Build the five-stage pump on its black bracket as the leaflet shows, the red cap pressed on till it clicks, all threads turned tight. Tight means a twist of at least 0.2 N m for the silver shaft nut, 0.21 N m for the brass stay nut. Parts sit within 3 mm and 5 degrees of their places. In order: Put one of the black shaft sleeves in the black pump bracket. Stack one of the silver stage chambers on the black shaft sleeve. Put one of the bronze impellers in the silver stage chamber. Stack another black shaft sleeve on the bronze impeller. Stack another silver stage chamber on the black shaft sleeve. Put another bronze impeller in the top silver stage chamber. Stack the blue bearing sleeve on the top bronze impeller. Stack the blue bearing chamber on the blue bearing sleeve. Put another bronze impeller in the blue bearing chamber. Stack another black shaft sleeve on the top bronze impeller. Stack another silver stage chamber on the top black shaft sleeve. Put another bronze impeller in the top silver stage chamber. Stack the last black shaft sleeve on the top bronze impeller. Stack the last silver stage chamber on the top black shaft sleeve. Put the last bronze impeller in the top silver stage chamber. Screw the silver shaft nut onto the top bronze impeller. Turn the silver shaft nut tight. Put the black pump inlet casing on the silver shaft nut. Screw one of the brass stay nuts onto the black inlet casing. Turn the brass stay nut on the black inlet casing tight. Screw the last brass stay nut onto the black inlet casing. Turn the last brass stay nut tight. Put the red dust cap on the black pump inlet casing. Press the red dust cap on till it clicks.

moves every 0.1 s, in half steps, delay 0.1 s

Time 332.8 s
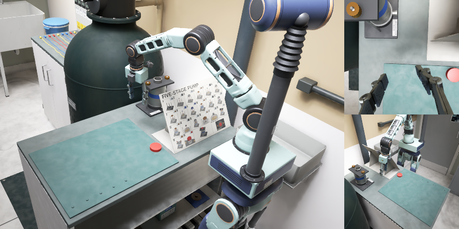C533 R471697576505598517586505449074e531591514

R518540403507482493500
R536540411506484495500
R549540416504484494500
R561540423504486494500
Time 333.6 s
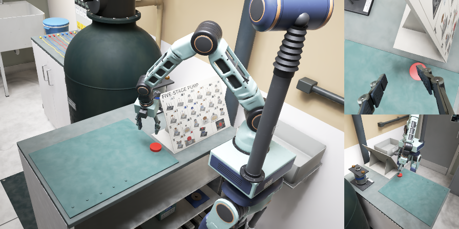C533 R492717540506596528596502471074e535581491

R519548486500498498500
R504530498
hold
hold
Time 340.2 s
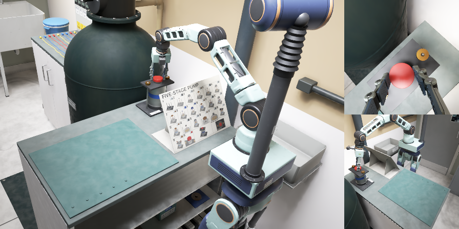C533 R495690637494595529598501519056e548600547

R500516500
R500516500498500500500
hold
R500510500
R500504500
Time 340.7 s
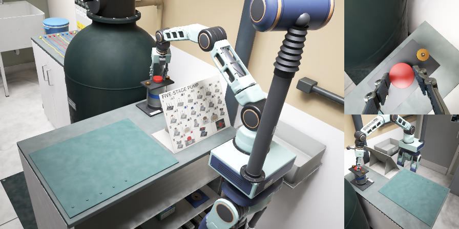C533 R495690637493595529598501520056e548600548

R500502500
hold
hold
R500502500500500500515
hold
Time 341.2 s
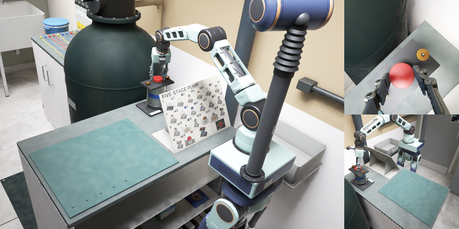C533 R495690637493596529598501520056e548600548

R500502500
hold
hold
hold
R500490500
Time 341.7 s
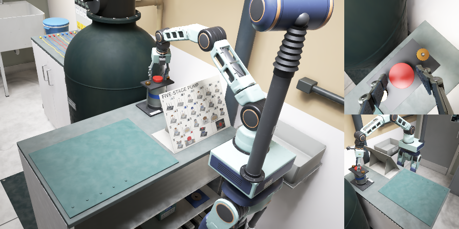C533 R495691637493596529598501519072e548600548

R500472500
R500470504500502498460
R497488514502502498460
R497504514500500500460
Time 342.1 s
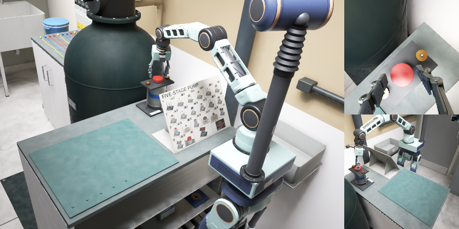C533 R495686638494596529598500519066e548600547

R499504508500500500460
R502498502500500500460
R498498500500500500466
hold
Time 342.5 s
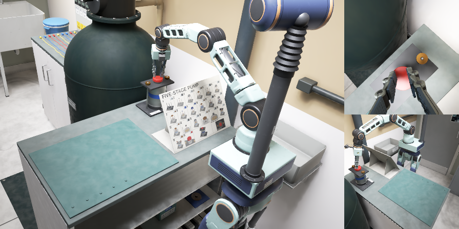C533 R495686639494596529598500519012e548602548

R500502500
hold
hold
hold
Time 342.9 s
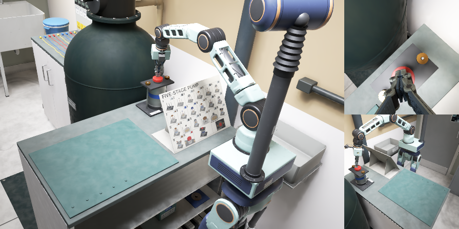C533 R495687639494596529598500519000e548602548

R500502500
R500506500
R500510500
R500510500
R500510500
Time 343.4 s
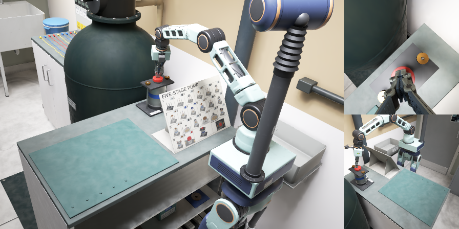C533 R495688639494596529598500519000e547602549

R500514500
R500518500
R500522500
R500526500
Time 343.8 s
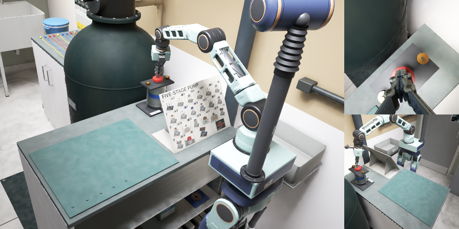C533 R495688639494595530598500519000e547602549

R500532500
R500536500
R500540500
R500544502
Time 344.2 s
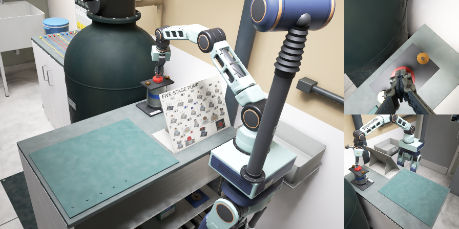C533 R495688639494595530598501519000e547602549

R500546502
R498552502
R498556502
R498560502
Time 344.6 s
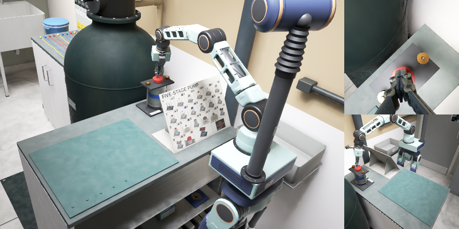C533 R495688639493595530598501519000e547602549

R500564502
R495508508498500500500
hold
hold
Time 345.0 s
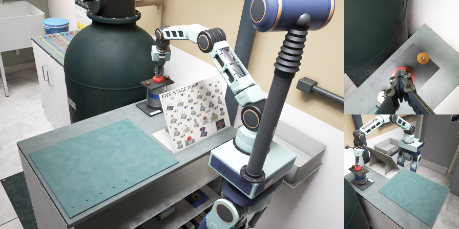C533 R494688640494595529598501519000e547602549

R500510500
hold
hold
R502500498498500498500
R504492494498500496540
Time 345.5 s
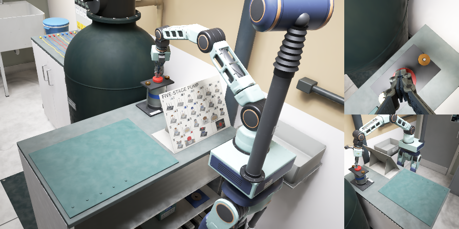C533 R494688640493595530598501519000e547602549

R502492496498500498540
R500494498500500500540
R500500500500500500540
R500502500500500500540
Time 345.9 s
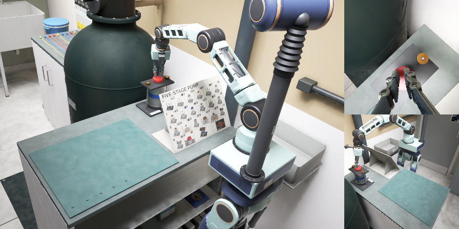C533 R495687639495595529598500519028e547602548

R500500500500500500537
hold
hold
R500502500
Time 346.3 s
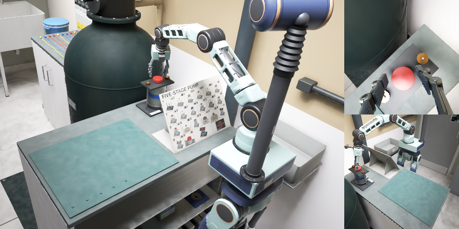C533 R495687639495595529598500519072e547602548

R500512496
R503522490
R501524488
R501518490
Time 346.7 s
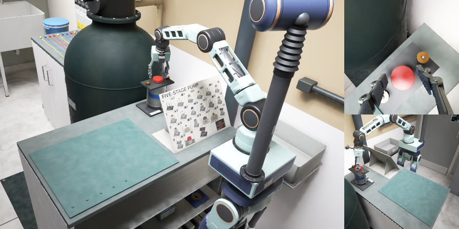C533 R495690638495596529598500519072e547601548

R500510496
R502504498
hold
R500500500500500500474
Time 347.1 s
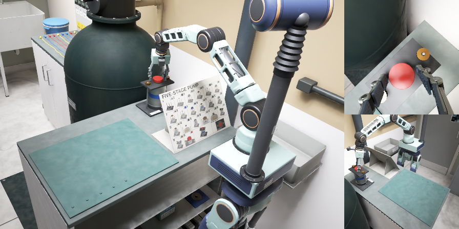C533 R495692637495595529598500519072e547601547

hold
hold
hold
hold
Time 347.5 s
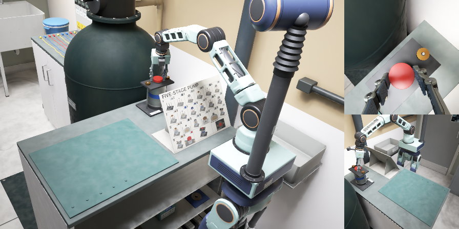C533 R495692637495595529598500519057e547601547

hold
hold
R500498500
R500496500
hold
R500500500
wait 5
R500500500500500500516
hold
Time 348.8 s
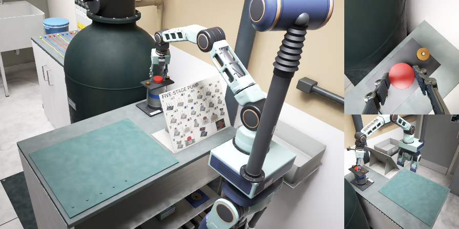C533 R495692637495595529598500519057e547601547

hold
hold
hold
hold
R500478500
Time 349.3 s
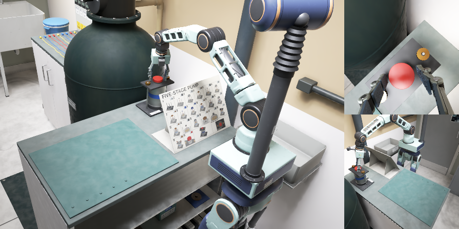C533 R495692637495595529598500519072e547601547

R502454498
R507430491
R514422479
R528436456
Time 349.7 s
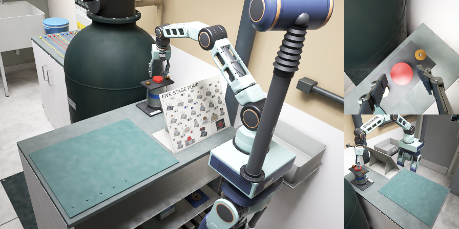C533 R496680636494595529598500519073e550594544

R541460437
R539476441
R526488458
R512498479
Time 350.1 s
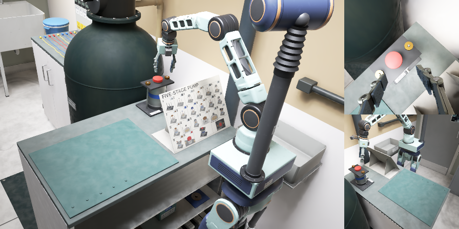C533 R504672624494595530598500519073e557581533

R504500494
hold
hold
hold
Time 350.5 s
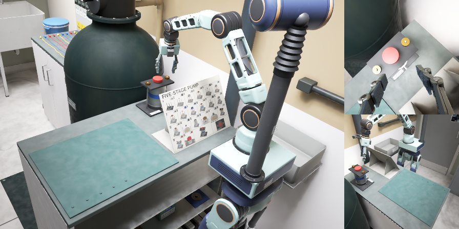C533 R505672623495595529598500519072e557581533

hold
hold
hold
hold
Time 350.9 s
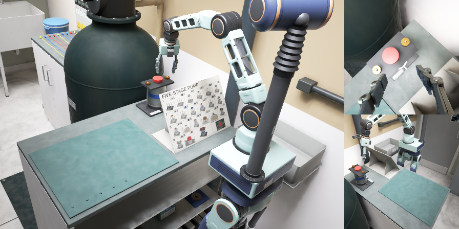C533 R505672623495595529598500519072e557581533

hold
hold
hold
hold
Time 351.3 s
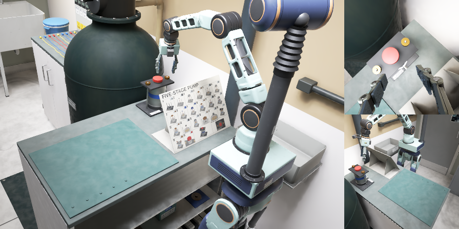C533 R505672623495595529598500519072e557581533

done
